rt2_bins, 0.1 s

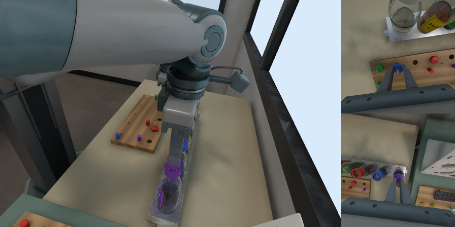R 665 -170 239, 0 0 -100, 16 -99 0, 12. L 460 260 69, 0 0 -100, 15 -99 0, 31. Base. Camera 735 -447 559, -26 77 -59, 92 38 9

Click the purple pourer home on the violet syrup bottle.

0 128 128 128 128 128 128 231 135 113 142 128 128 128 255 128 128 128
